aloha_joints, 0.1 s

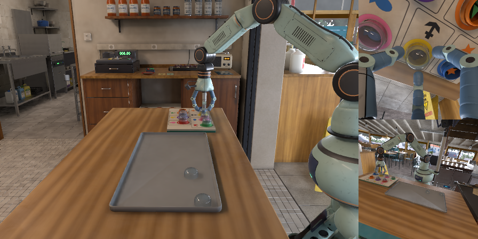R joints 22 42 78 3 53 46, 542 -228 50, 1 -1 -100, 34 -94 1, 49, tips 0 -32 147, 28 16 146, -28 16 146. Torso joints 286. Base. Camera 177 991 389, 36 -89 -30, -93 -37 -1
[0.390, 0.725, 1.362, 0.056, 0.931, 0.807, 0.34, 0.000, -0.032, 0.147, 0.028, 0.016, 0.146, -0.028, 0.016, 0.146, 0.286, 0.000, 0.000, 0.000]

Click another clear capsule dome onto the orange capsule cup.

[0.366, 0.661, 1.404, 0.051, 0.952, 0.835, 0.37, 0.000, -0.034, 0.147, 0.028, 0.016, 0.146, -0.030, 0.017, 0.146, 0.287, 0.000, 0.000, 0.000]
